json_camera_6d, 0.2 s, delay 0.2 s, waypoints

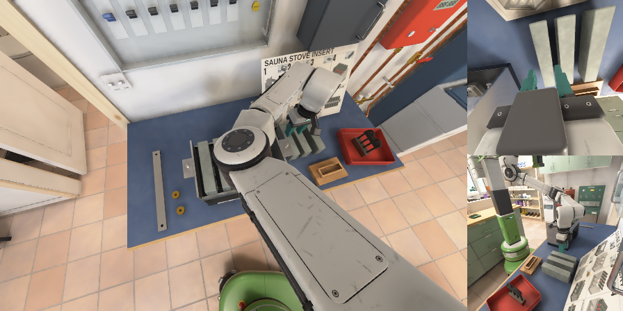R 242 -98 632, -1 41 91, 97 -23 12, 39. Camera 651, 0 -41 -91
{"arm": {"position": [0.242, -0.098, 0.632], "rotation": [-0.262, -0.879, 0.398, 0.965, -0.235, 0.116], "gripper": 0.039}}

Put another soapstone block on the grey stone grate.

{"arm": {"position": [0.243, -0.090, 0.650], "rotation": [-0.269, -0.881, 0.390, 0.963, -0.242, 0.117], "gripper": 0.039}}
